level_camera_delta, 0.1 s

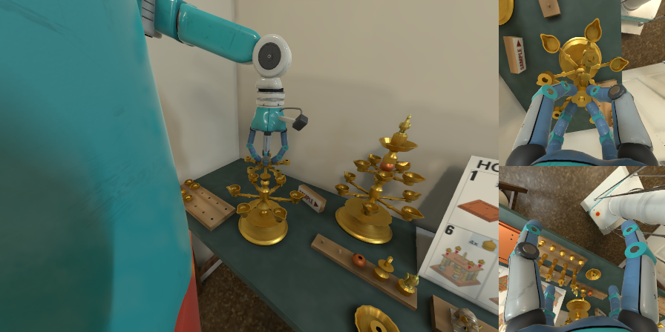R 248 171 -122, 0 100 0, -57 0 82, 126, tips 0 -73 123, 72 0 123, 0 72 123, -72 0 123. L 43 183 381, -2 100 -2, -15 -2 -99, 21, tips 0 17 122, 18 0 122, 0 -18 122, -17 0 123. Base. Head 60 28. Camera 422, 0 47 88, 100 0 0

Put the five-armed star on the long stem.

R500500500500500500500 L500508499501501500485t500483490i478504488m500520489r523504487 B500500500
